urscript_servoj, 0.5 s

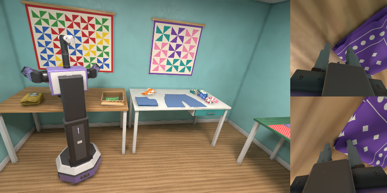R joints 94 31 44 124 40 60 157, 331 -107 26, 10 5 -99, 92 37 11, 38. L joints 91 20 52 106 60 55 -81, 393 34 27, 5 -11 -99, 37 -92 12, 40. Torso joints 834. Base. Camera -1508 218 881, 72 -57 -39, -59 -80 9
servoj([1.6348, 0.5399, 0.7764, 2.1659, 0.7056, 1.0552, 2.7476]) # right
rq_move(152) # right
servoj([1.5891, 0.3493, 0.9083, 1.8541, 1.0549, 0.9681, -1.4120]) # left
rq_move(148) # left
set_torso([0.834])
set_base([0.000, 0.000, 0.0000])

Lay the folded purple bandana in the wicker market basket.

servoj([1.6103, 0.5325, 0.7732, 2.1427, 0.6896, 1.0441, 2.7537]) # right
servoj([1.5690, 0.3383, 0.9016, 1.8343, 1.0418, 0.9555, -1.4024]) # left
set_base([0.000, 0.000, -0.0001])
